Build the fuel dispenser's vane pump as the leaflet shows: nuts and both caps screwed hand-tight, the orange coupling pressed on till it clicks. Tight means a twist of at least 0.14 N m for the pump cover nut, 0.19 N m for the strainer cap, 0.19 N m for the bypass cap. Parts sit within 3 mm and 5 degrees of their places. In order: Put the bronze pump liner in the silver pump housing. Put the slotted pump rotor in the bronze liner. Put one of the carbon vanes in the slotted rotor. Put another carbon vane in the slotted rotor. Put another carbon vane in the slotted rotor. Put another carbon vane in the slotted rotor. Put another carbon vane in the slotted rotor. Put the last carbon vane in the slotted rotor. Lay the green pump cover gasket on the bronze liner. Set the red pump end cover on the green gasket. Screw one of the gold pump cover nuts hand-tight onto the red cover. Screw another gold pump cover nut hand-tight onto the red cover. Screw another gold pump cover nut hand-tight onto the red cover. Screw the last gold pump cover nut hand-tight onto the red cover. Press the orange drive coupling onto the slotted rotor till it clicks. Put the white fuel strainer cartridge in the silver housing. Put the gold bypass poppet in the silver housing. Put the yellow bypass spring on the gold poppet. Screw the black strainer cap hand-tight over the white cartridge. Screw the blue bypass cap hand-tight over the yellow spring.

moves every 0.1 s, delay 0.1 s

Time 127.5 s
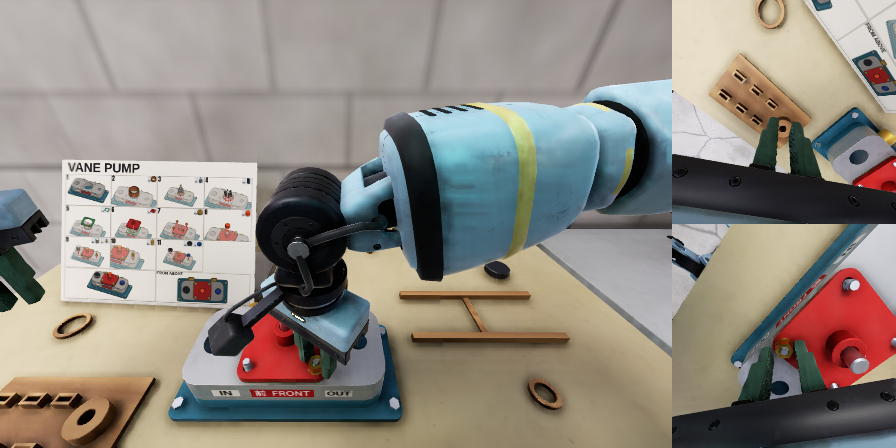C531 R494580293499600500417500556026e569509284 L403560300500600500586500551014e362534242

hold
hold
R500493500
R501486501500498500508
R508487511500484500500
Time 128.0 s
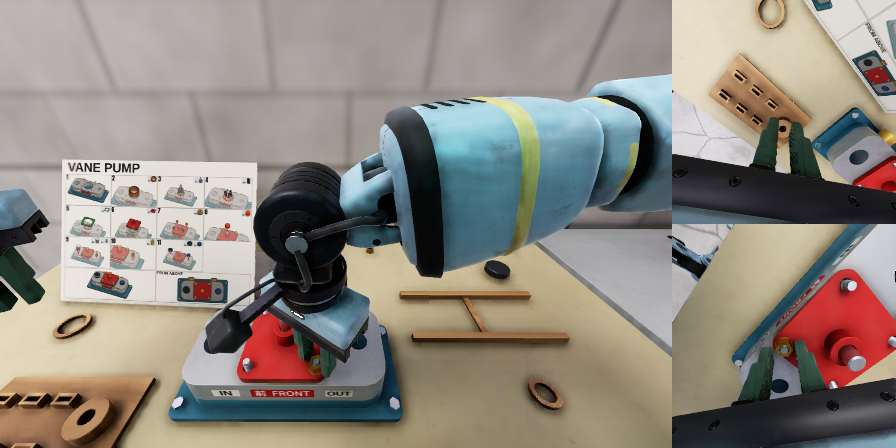C531 R494578293500600500417500556027e569509284 L403560300500600500586500551014e362534242

R515492523499468500500
R520499530499459499500
R521502532500455499500
R522504533500454499500
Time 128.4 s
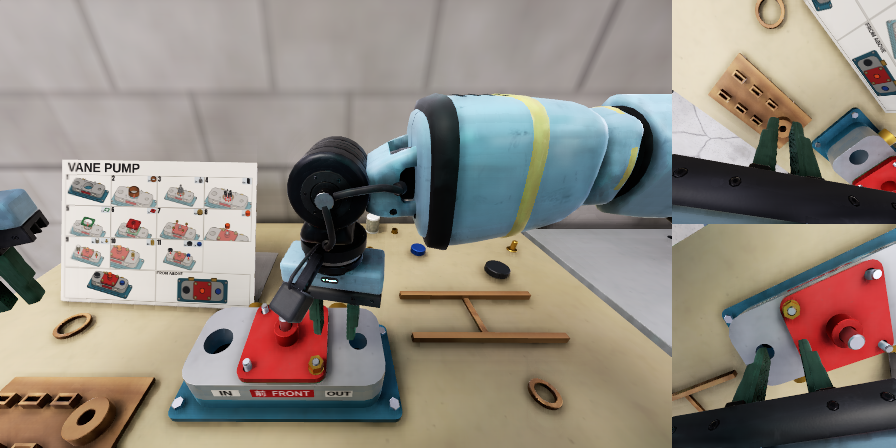C531 R501576303500600499401500510034e575513286 L403560300500600500586500551014e362534242

R522505534500453500500e514524507
R522506533500453500500e513524506
R522507533500454499500
R521507532500455499500
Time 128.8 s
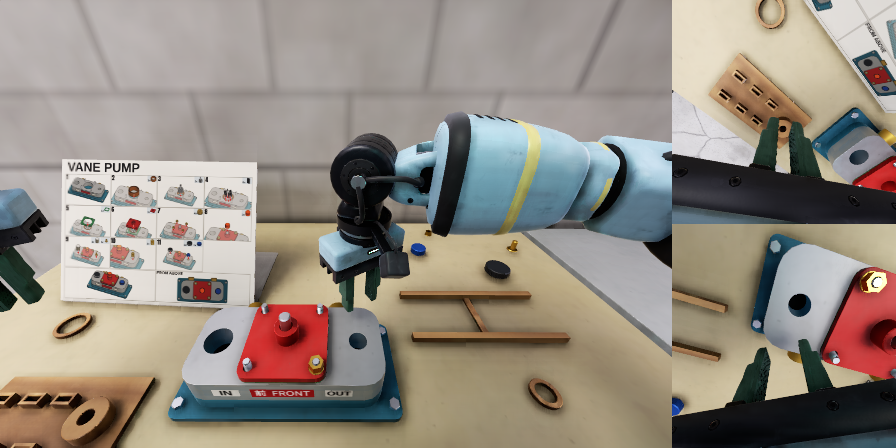C531 R511578318501600499418500443034e581523289 L403560300500600500586500551014e362534242

R520507531500455500500
R520509531500455500500
R521510531500456500500
R520512530500456500500
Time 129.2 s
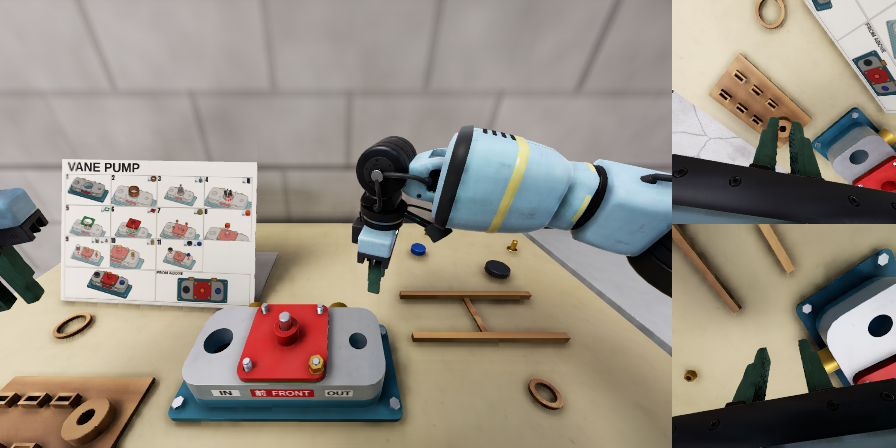C531 R520582332501600499472500404034e584530290 L403560300500600500586500551014e362534242

R519515530500455500500e499509502
R517517527500457500500e499509503
R512517519501465499500e500512501
R507515510501475499500
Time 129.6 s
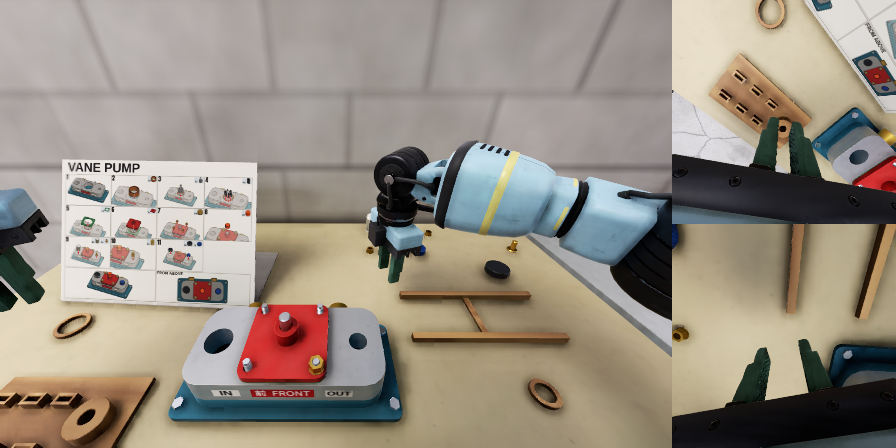C531 R528589344500600500535500406034e583535291 L403560300500600500586500551014e362534242

R503508504500487500500
hold
hold
hold
B506501500
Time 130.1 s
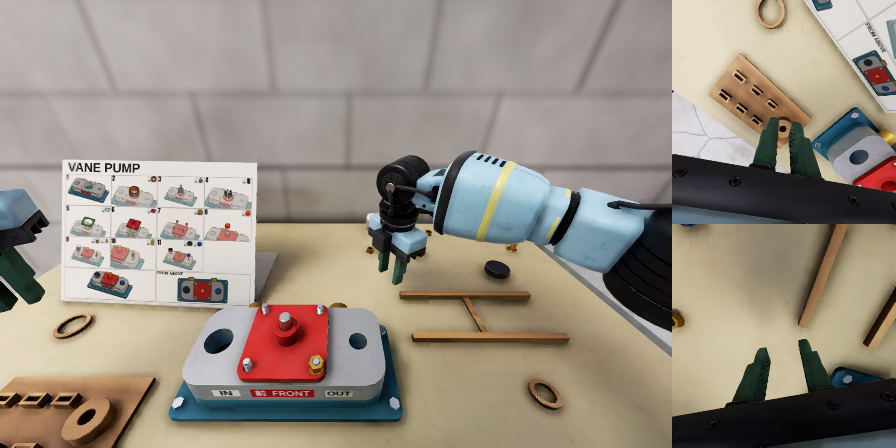C531 R529592346500600500550500414034e583538292 L403560300500600500586500551014e362534242

B518503500
R500501503 B533506500
B545509500
B552510500
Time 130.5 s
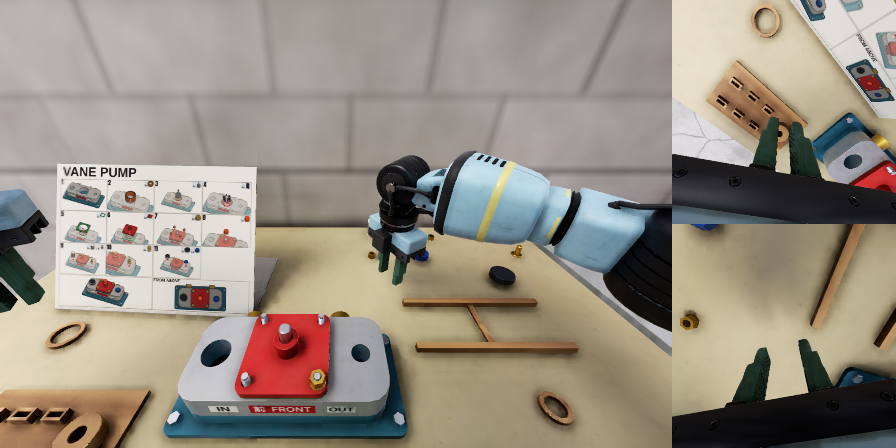C530 R529591347500600501550501413034e583538293 L403560300500600501586500551014e362534243

B554510500
B551509500
B543508500
B530506500
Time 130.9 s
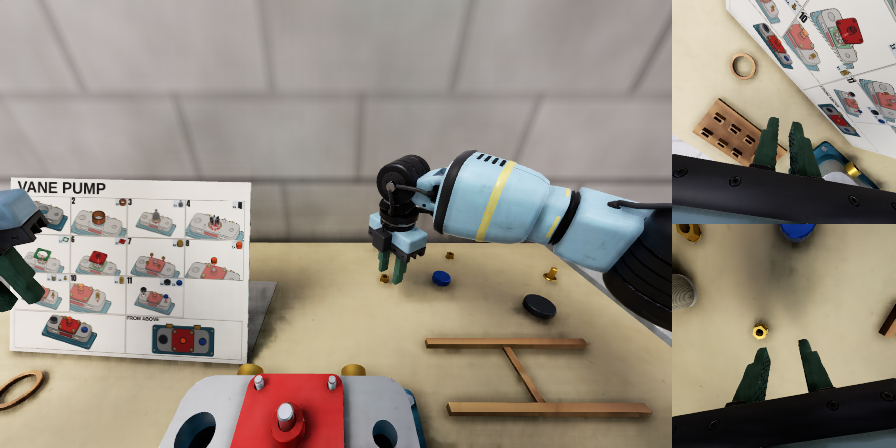C531 R529592346500600500550500413034e583538291 L403561300500600500586500551014e362534242

B514503500
hold
hold
hold
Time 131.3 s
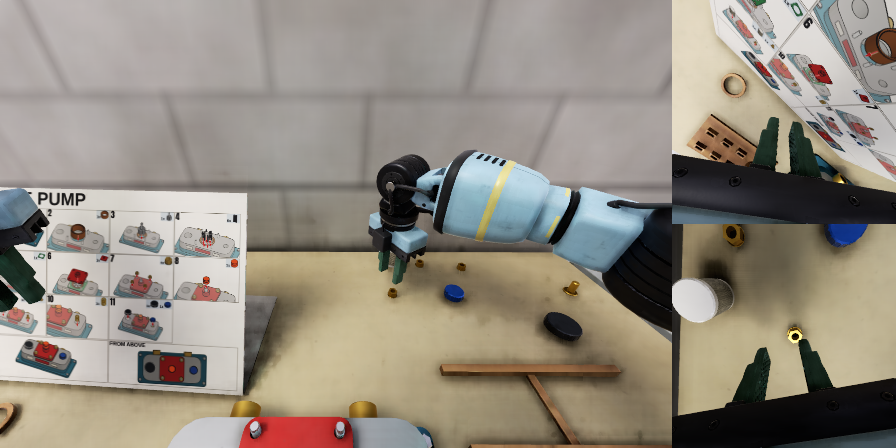C531 R529592346500600500550500413034e583538291 L403561300500600500586500551014e362534242

hold
hold
hold
hold
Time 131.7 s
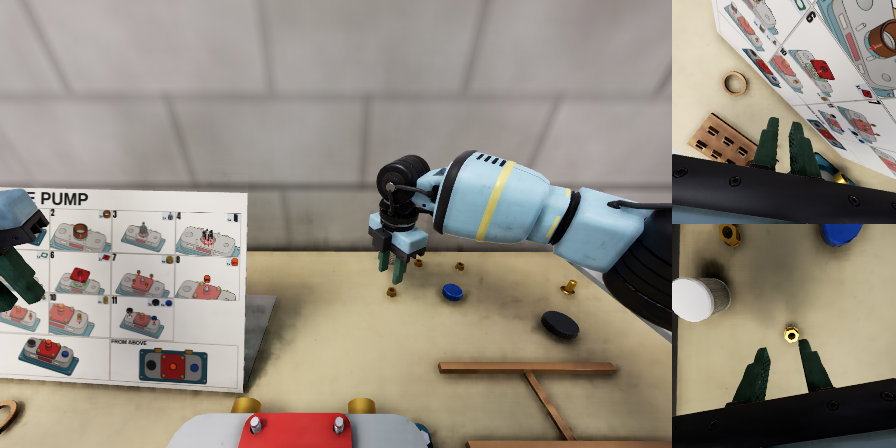C531 R529592346500600500550500413034e583538291 L403560300500600500586500551014e362534242

hold
R501506499500488500500
R502511497500475500500
R503515495499467500500
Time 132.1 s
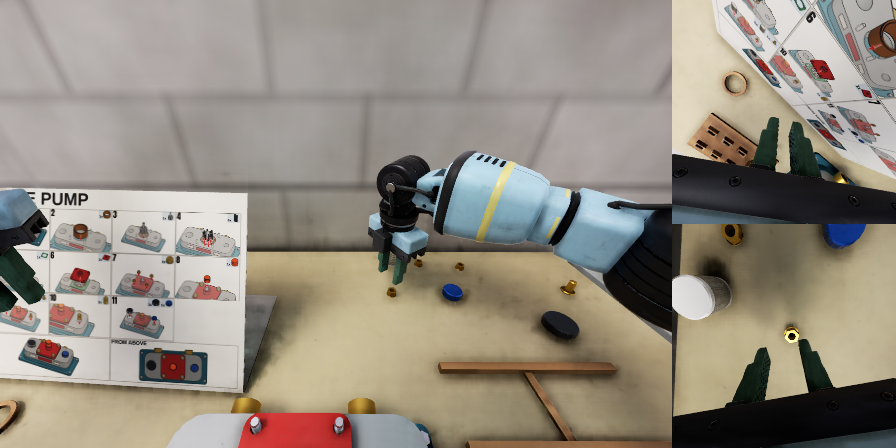C531 R530592346500600500556500417034e584539292 L403560300500600500586500551014e362534242

R503516495499464500500
R502518497500474500500
R501516498500487500500
R501510499500495499500
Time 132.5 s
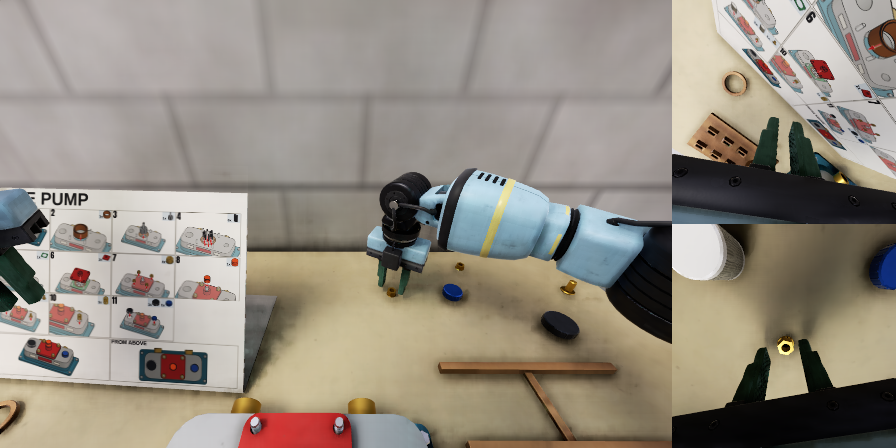C531 R531600344499600500587501451034e586543291 L403560300500600500586500551014e362534242

R501503500500499500466
R500500500500500500500
hold
hold
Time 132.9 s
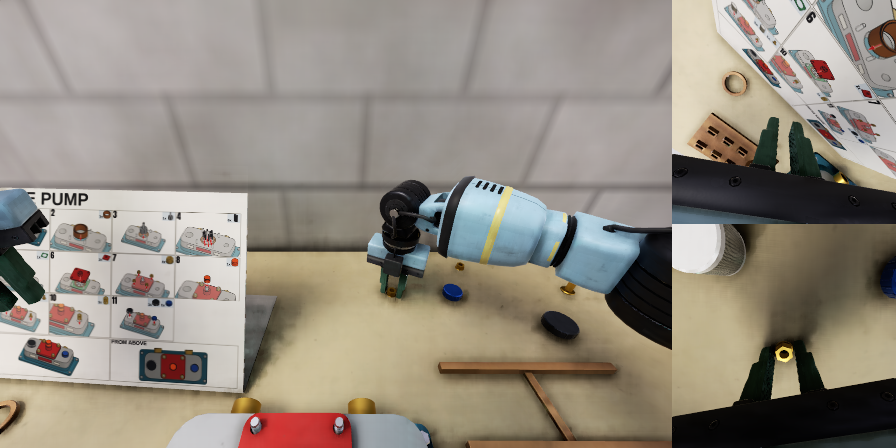C531 R531602344500600500590500455017e587544291 L403560300500600500586500551014e362534242

hold
hold
R495491494500495500500
R489483486500489500500
R481480476500481500500
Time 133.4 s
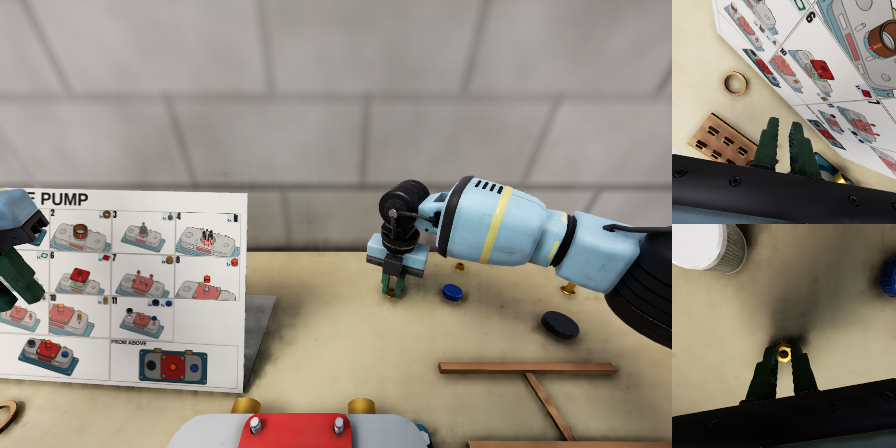C531 R530601343500600500591500458016e587544291 L403560300500600500586500551014e362534242

R474481467499474500500
R470481462499471500500
R470483461499471500500e494488500
R470483462500471500500
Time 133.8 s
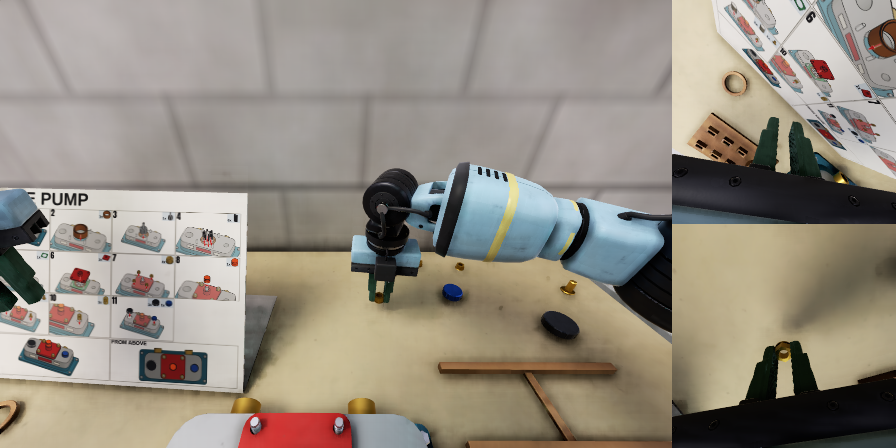C531 R520592330500600500600500493016e586539291 L403560300500600500586500551014e362534242

R469484462500470500500
R469484461499471500500
R470484461499471500500
R470485461499471501500
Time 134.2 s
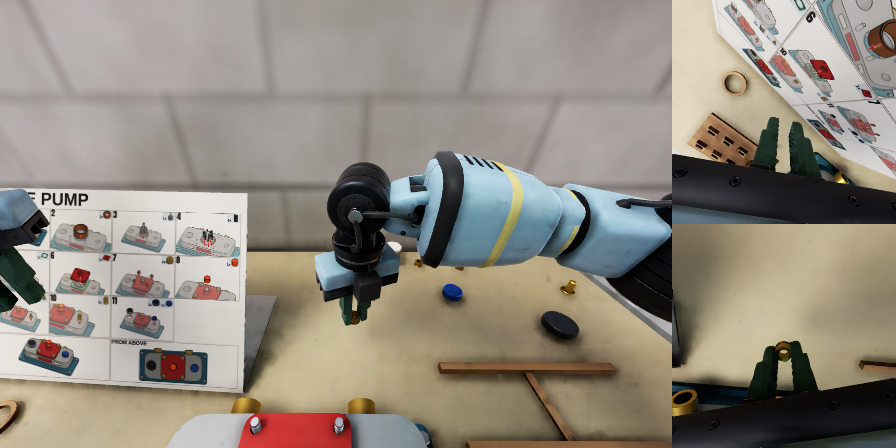C531 R506585313500600501593500537016e580535292 L403561300500600500586500551014e362534242

R469486461499471500500
R469485461499471500500e472490501
R469486461500471500500e471490500
R469487460500471500500e469492499
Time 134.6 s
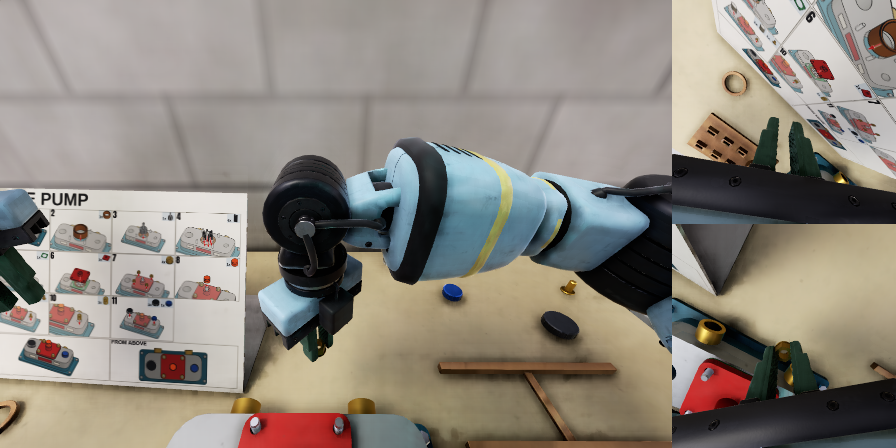C531 R493578296499600499567501574016e570531292 L403561300500600500586500551014e362534242

R471489463499473500500e468494498
R477493470499478500500e474497498
R483497479499484501500e481498498
R492500489500492500500e490500499
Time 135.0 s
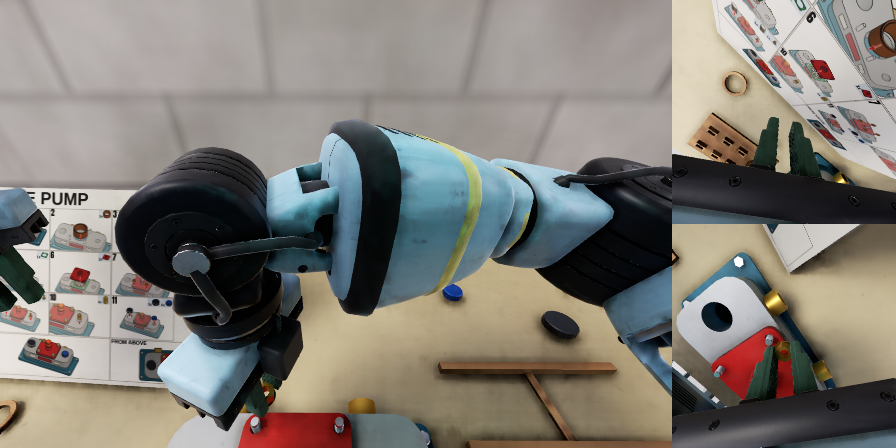C531 R481573280499600499533501594016e557528292 L403560300500600500586500551014e362534242

R498500497500498500500e498501500
hold
hold
R500507501500499500500
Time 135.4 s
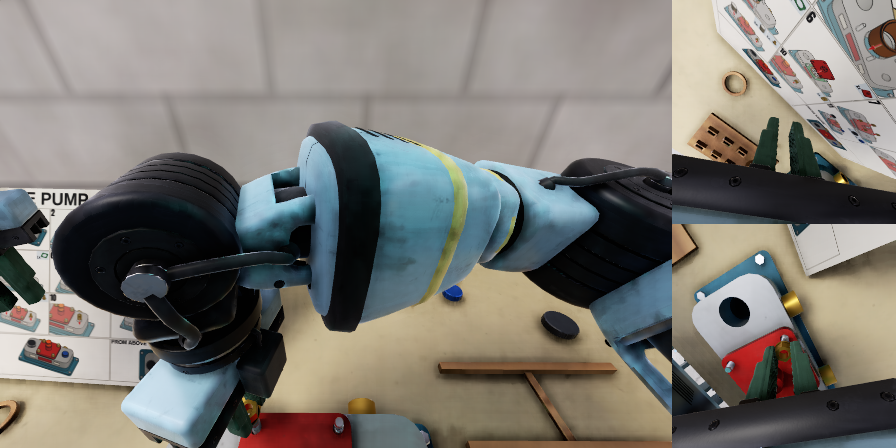C531 R479573277499600499526502597016e554528291 L403560300500600500586500551014e362534242

R500513501500498500500
R501513501
R501511500
R500510500
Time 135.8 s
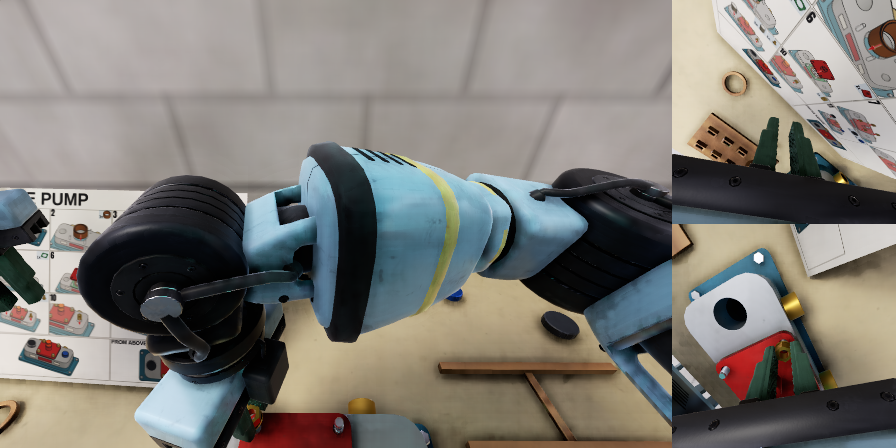C531 R479577277499600499524502597016e554531292 L403560300500600500586500551014e362534242

R499509500
R499505500
R499504500
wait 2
R499504500500523500500
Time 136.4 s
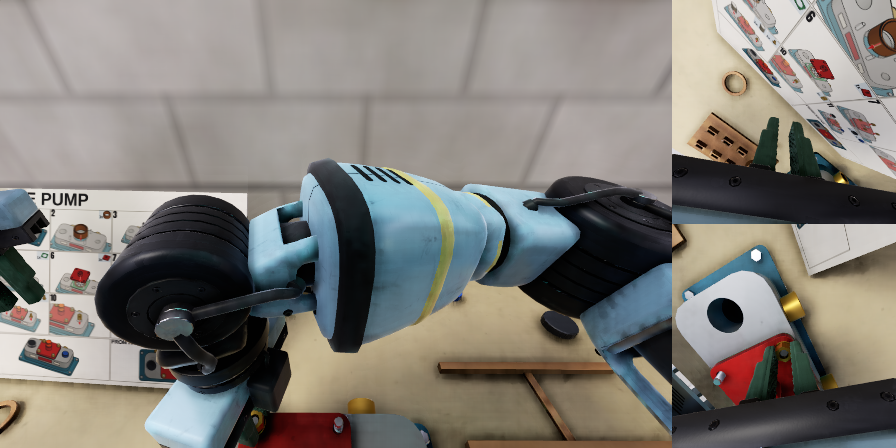C531 R479580277499600499524501597016e554532292 L403560300500600500586500551014e362534242

R499504500500546500500e500491498
R499504500500554500500e502490498
R499504500500554500500e501491498
R499504501500554500500e500489497
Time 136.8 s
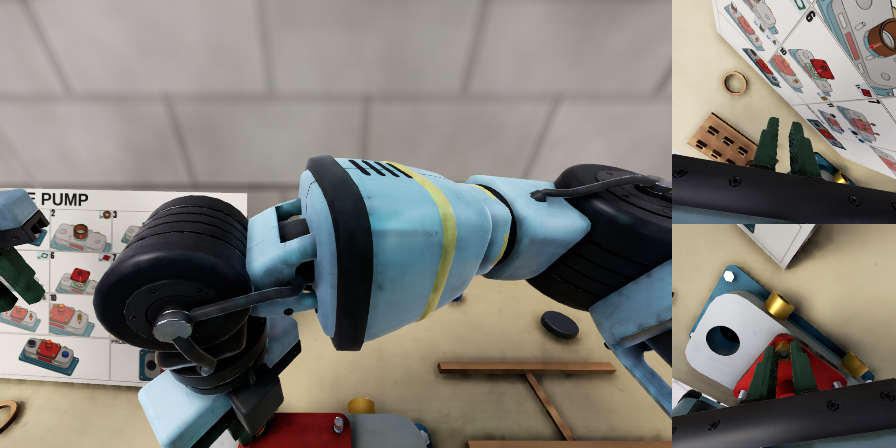C531 R479580277499600499571501571016e555529292 L403560300500600500586500551014e362534242

R499504501500555500500
R500504501500555500500
R500504501500555500500
R500504501500555500500e501487496
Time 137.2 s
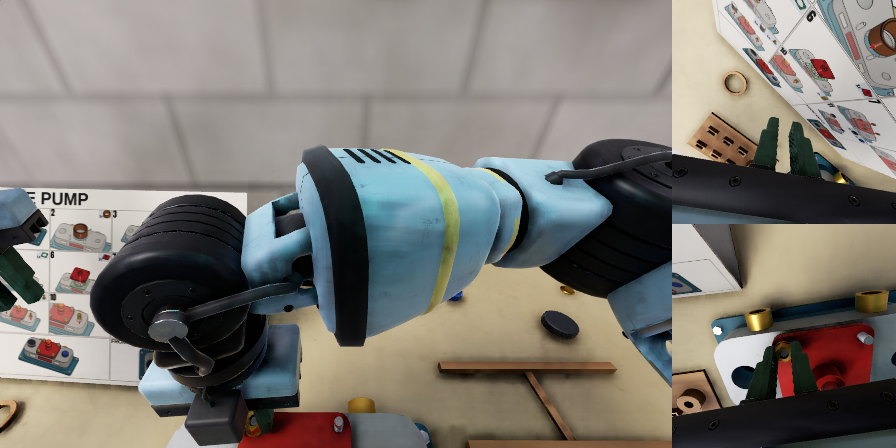C531 R479580277499600499600501496016e555524290 L403560300500600500586500551014e362534242

R500504501500555500500e500485495
R500504501500555500500e499487495
R500504501500555500500e499486494
R500504501500555500500e499486494
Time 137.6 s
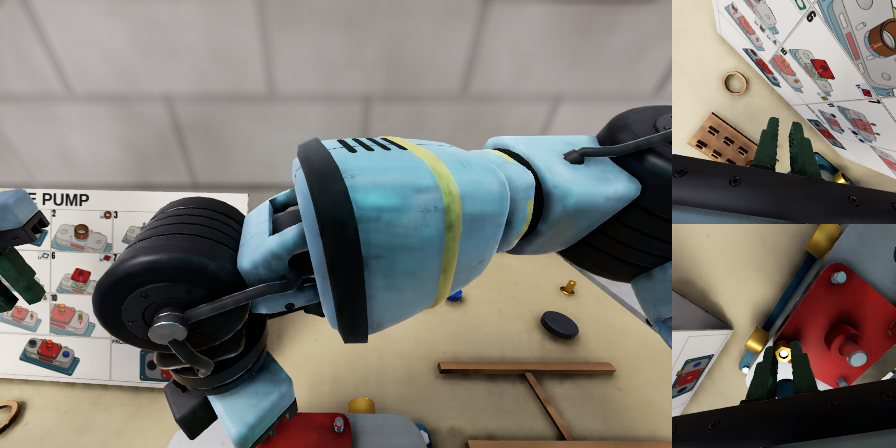C530 R479580277499600499565500424016e555518288 L403561300500600500586500551014e362534242

R500504501500554500500e498485493
R501503501500555500500e498484492
R501503501500555500500
R501503501500555500500
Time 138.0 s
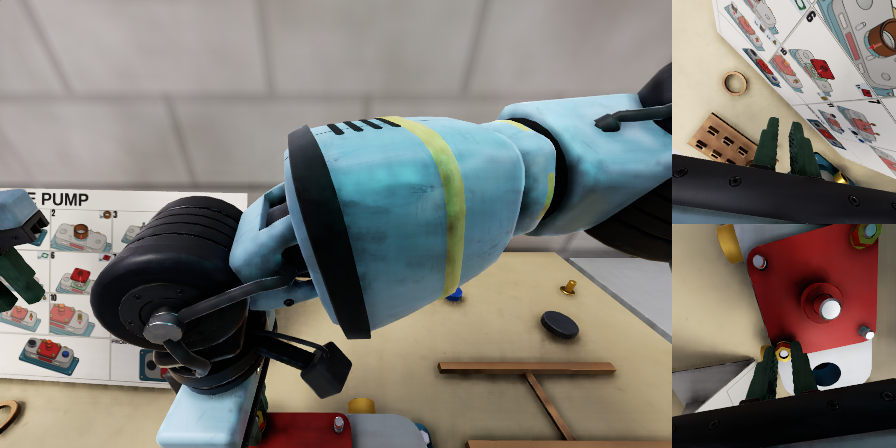C531 R479580277499600499488499401016e554511285 L403560300500600500586500551014e362534242

R501503501500555500500e495483489
R501503502500555499500
R501503502500554499500
R501503502500555500500e493480485
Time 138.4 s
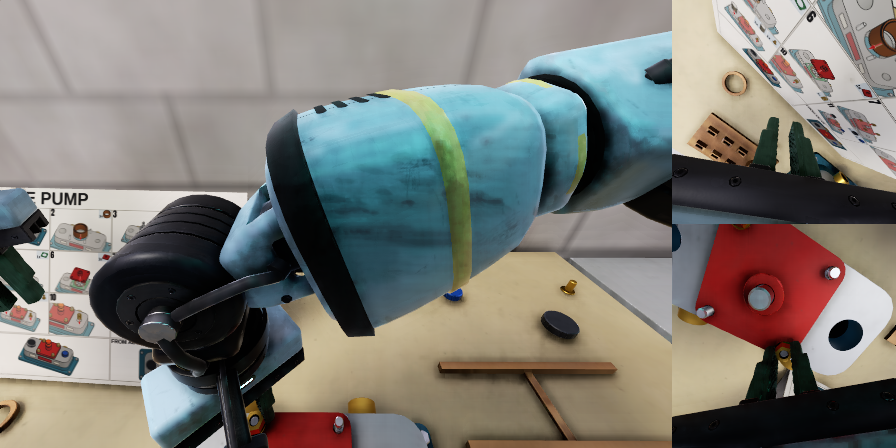C531 R479580277499600499419499441016e553504281 L403560300500600500586500551014e362534242

R501503502500556500500
R501503502500555499500
R501503502500554499500
R501502502500553499500e494490490
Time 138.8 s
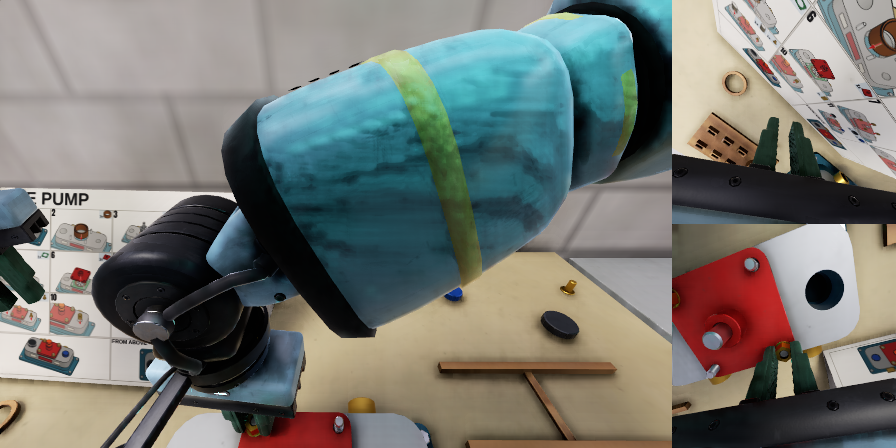C530 R479580277499600499402499520016e550496274 L403560300500600500586500551014e362534242

R501502502500550499500e498498498
R501502502500533500500e500502502
R501502502500513500500
hold
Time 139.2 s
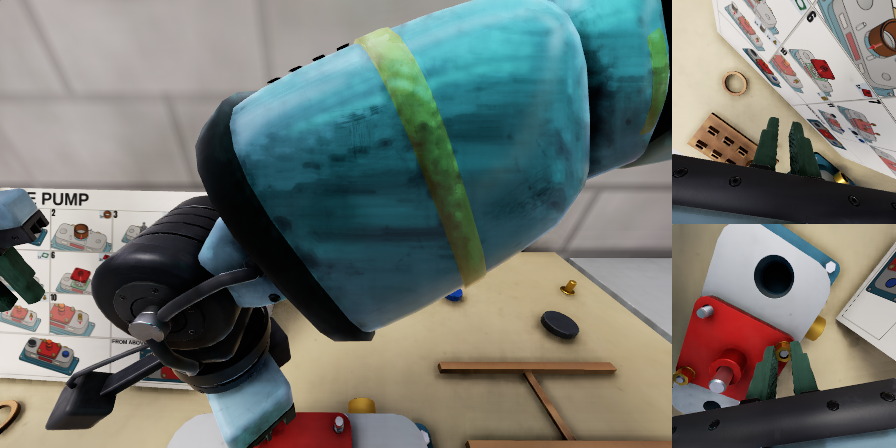C531 R479580277499600498436500577016e549493272 L403560300500600500586500551014e362534242

hold
R501502502500501499510
hold
hold
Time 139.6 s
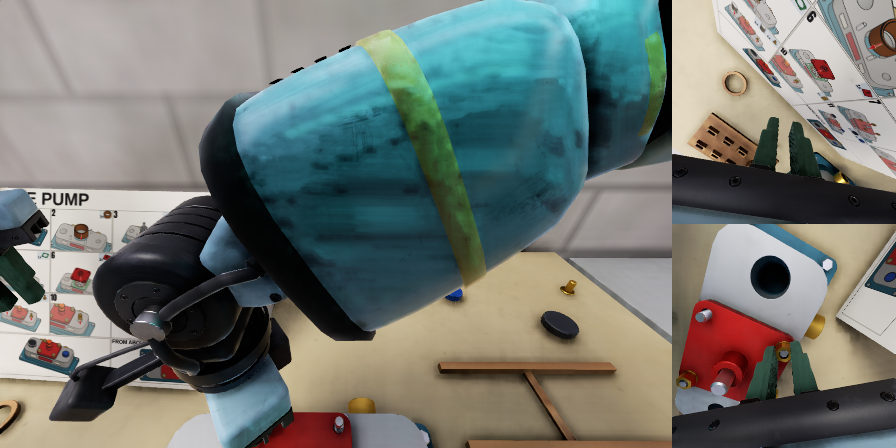C531 R479580277499600498438501578016e549494272 L403560300500600500586500551014e362534242

hold
hold
Re502503503
R500500500500491500500e507513513
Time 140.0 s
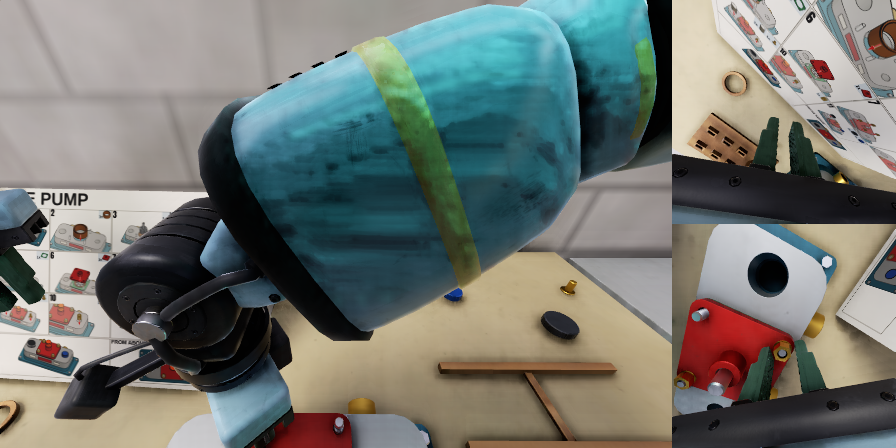C531 R479581277500600498438501578026e549494272 L403560300500600500586500551014e362534242

R499500499500470500500e514534529
R499500499500454500500e516550537
R500500501500449501500
R500500501500448501500
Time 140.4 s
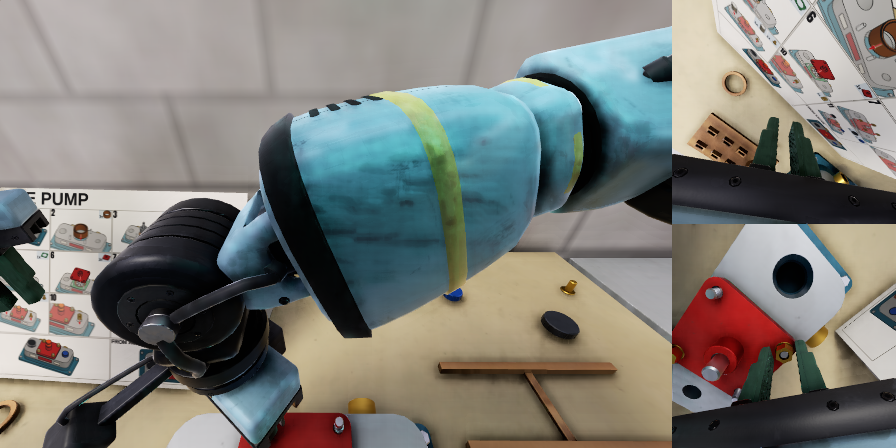C531 R479580277500600498412501548026e553507283 L403560300500600500586500551014e362534242

R500500499501448500500
R500500499500447500500
R500501500500447500500
R499501500500447500500
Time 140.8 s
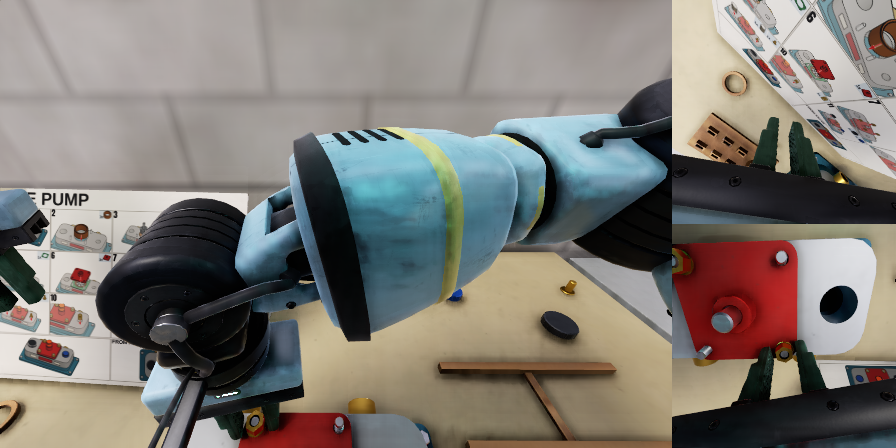C531 R479580277499600499404499471026e555516287 L403561300500600500586500551014e362534242

R499500499500447500500
R500500500500447500500
R500500500500448500500
R500500500500448500500
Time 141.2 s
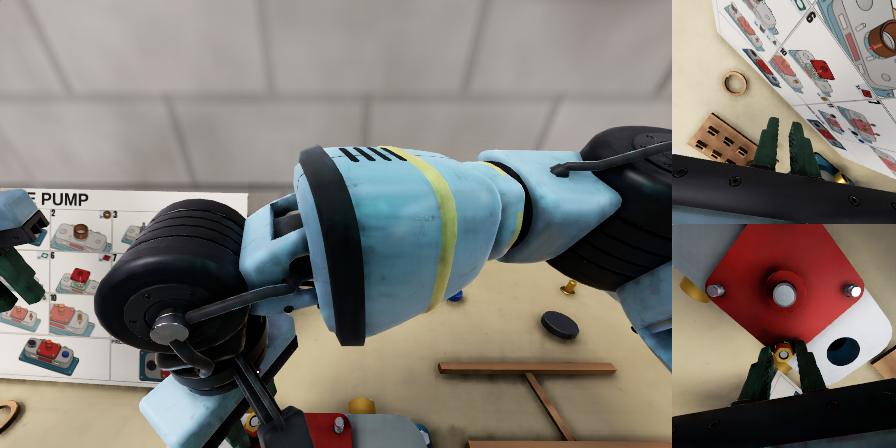C531 R479581277500600499456499410026e555523290 L403561300500600500586500551014e362534242

R500500500500448501500e500507502
R500500500500448500500e501503501
R500500500500447500500
R499500499500447500500
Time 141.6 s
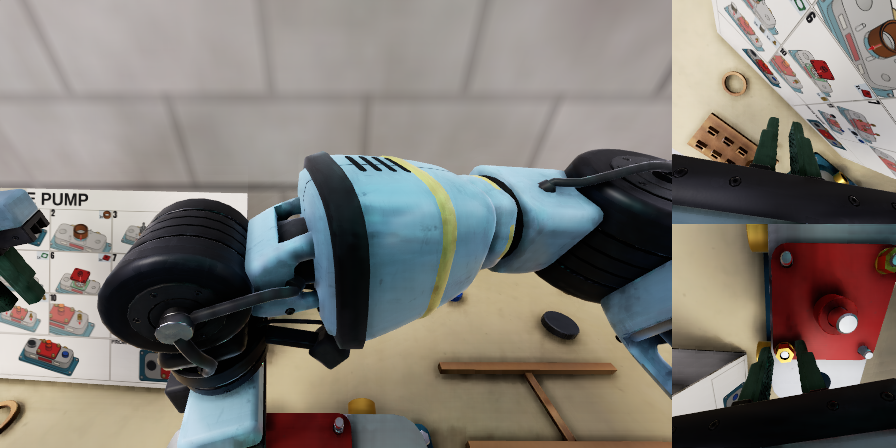C531 R479580277500600499533499406026e555527291 L403561300500600500586500551014e362534242

R500501500500447500500
R500500500500447500500e501508502
R500500500500448500500
R500500499500447500500
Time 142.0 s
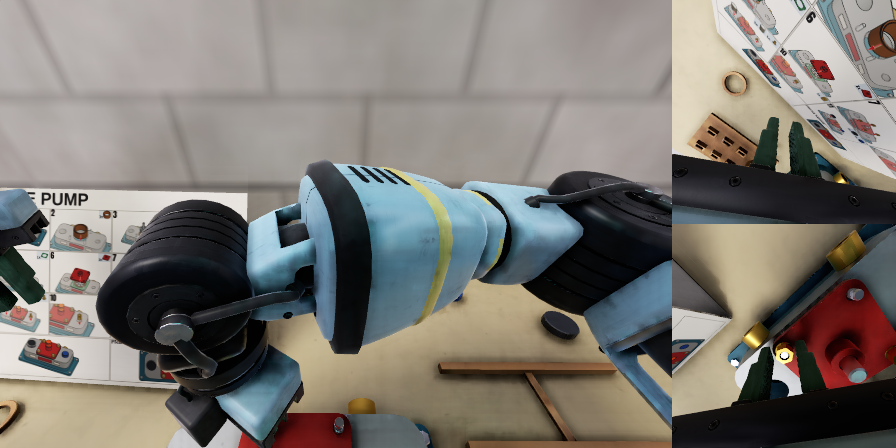C531 R479580277499600499591500459026e555531292 L403560300500600500586500551014e362534242

R500500500500447500500
R500500500500447500500
R500500500500447500500
R499500500500447500500e500506501
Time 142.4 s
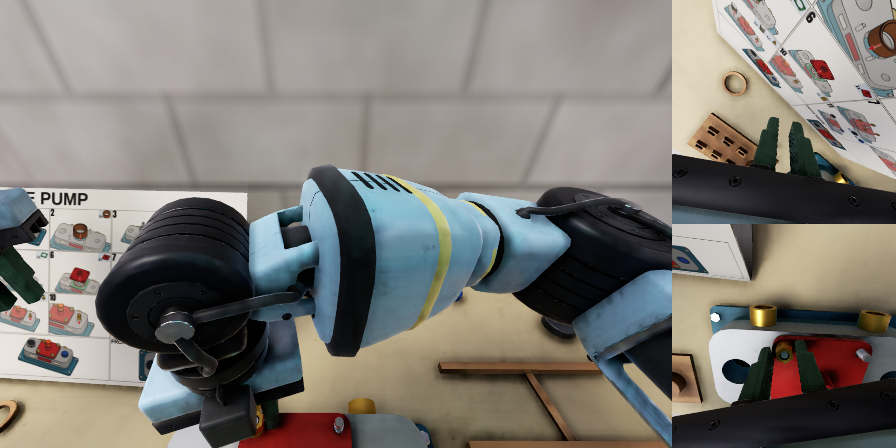C531 R479580277499600499593501537026e554535293 L403560300500600500586500551014e362534242

R499500500500448500500
R500500500500456500500
R500501500500476500500
hold
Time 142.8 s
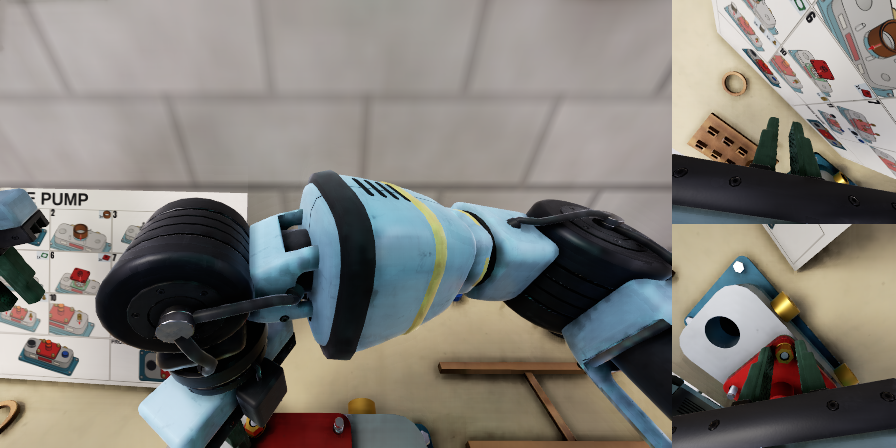C531 R479580277499600499542502591026e553538293 L403560300500600500586500551014e362534242

R500500499
R500500500500500500474
R500500500
hold
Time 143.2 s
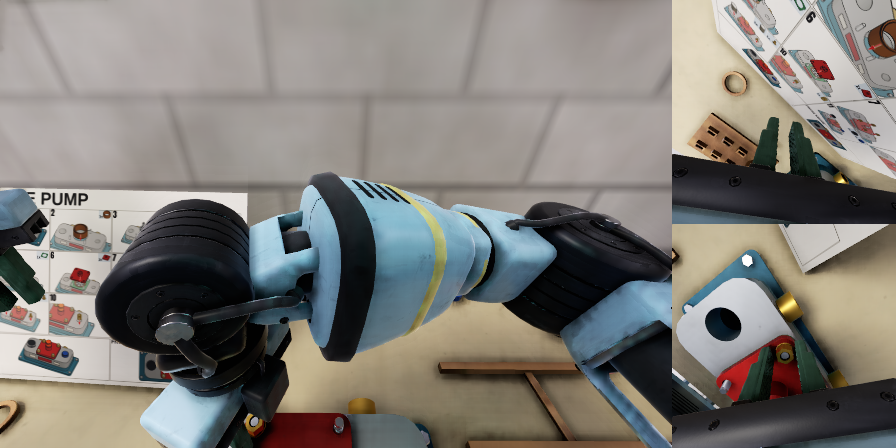C531 R479581277499600499536501593025e553539293 L403560300500600500586500551014e362534242

hold
R500500499500509500500
R500500499500529500500
R500500499500546500500
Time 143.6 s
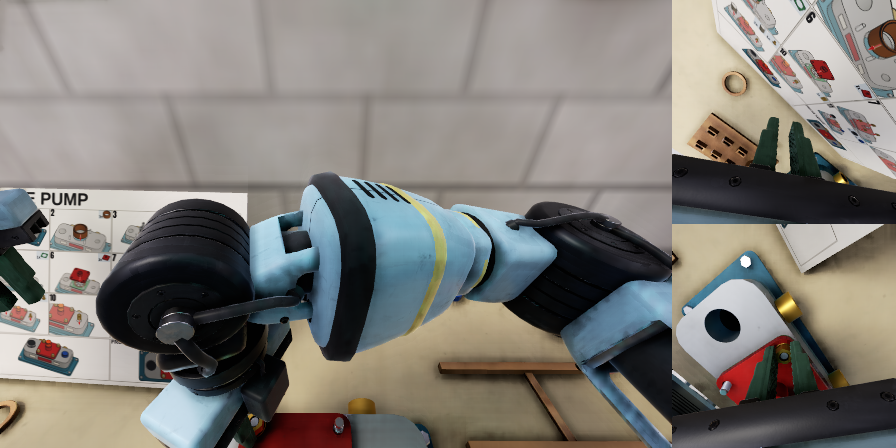C531 R479581277499600499541501591016e553539293 L403560300500600500586500551014e362534242

R500500499500552500500e502490499
R500500499500553500500
R500500499500553500500
R500500499500553500500
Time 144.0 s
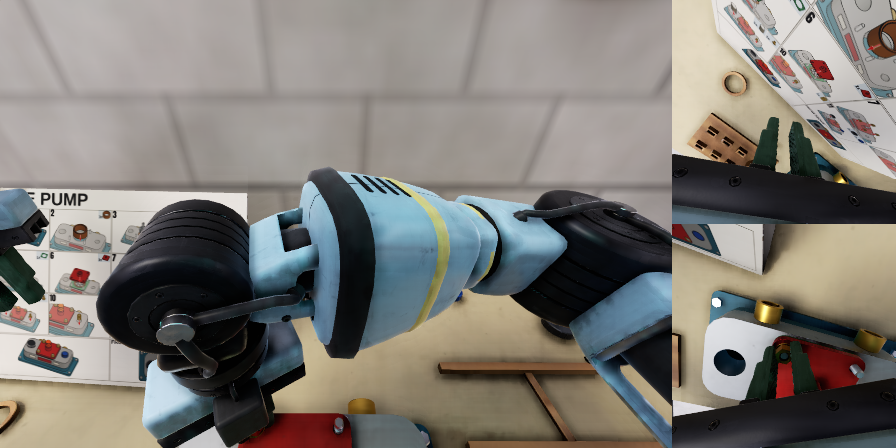C531 R479581277499600499592501539016e554535293 L403560300500600500586500551014e362534242

R500500499499554500500e500490498
R499500499499554500500
R499500499500553500500
R499500499500553500500e501487497
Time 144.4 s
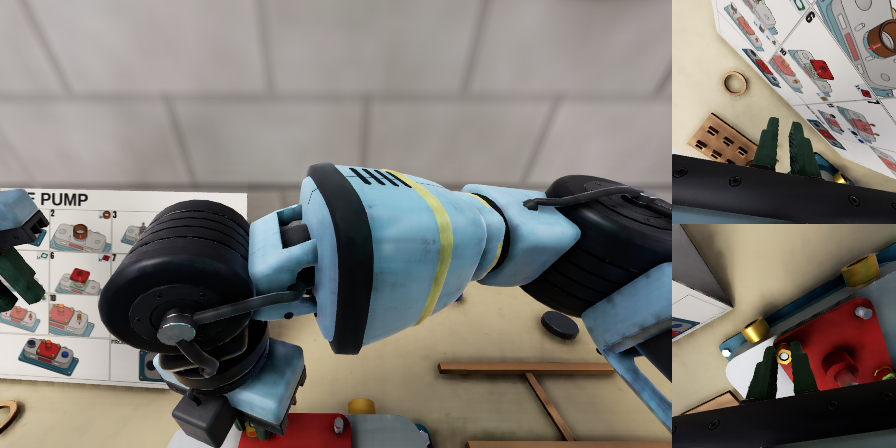C531 R479581277499600499592500461016e554532292 L403560300500600500586500551014e362534242

R499500499499553500500
R499500500500553500500
R499499500500554500500
R499499500500554500500
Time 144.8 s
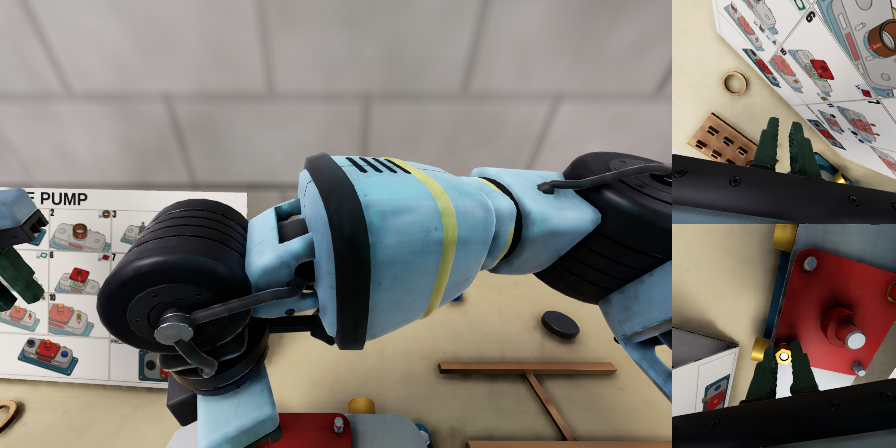C531 R479581277500600499536499407016e555526291 L403560300500600500586500551014e362534242

R499499500500554500500e500484495
R499499501500553500500
R499499501500553500500
R499499501500554500500
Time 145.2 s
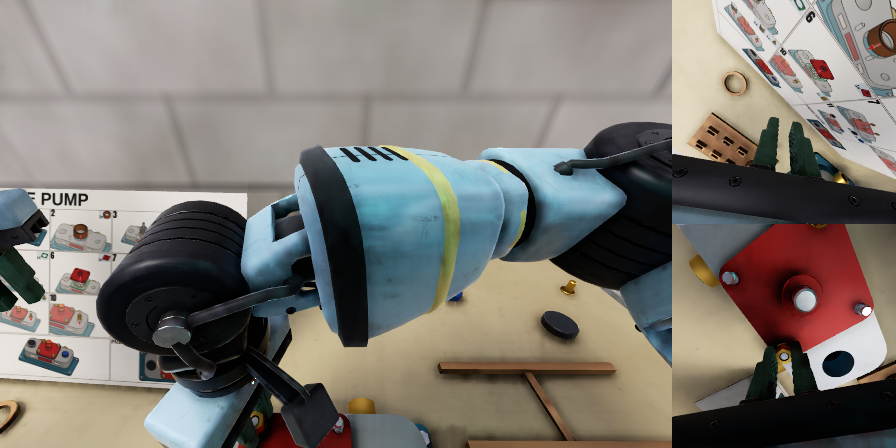C531 R479581277500600499458499409016e555521289 L403560300500600500586500551014e362534242

R499499502500553500500
R499499502500553500500e499484493
R500499502500554500500
R500499502500554500500
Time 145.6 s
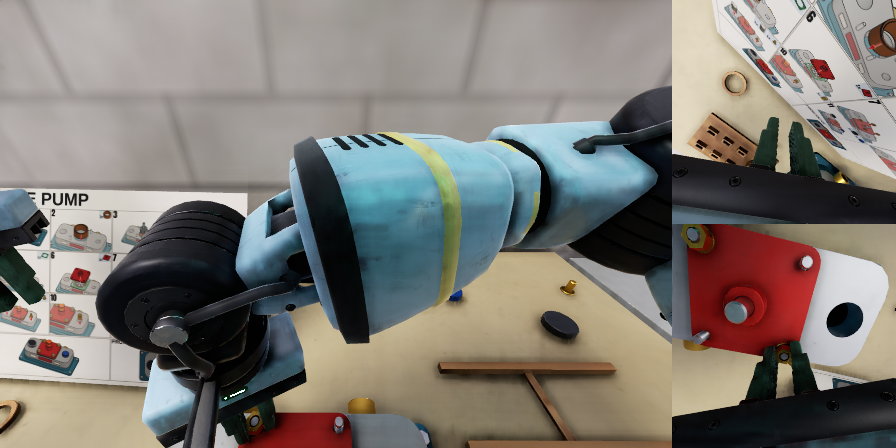C531 R479581277499600498405499468016e555515287 L403560300500600500586500551014e362534242

R500499503500553500500
R501499503500553499500e496480489
R501499503500553499500
R501499503501545499500
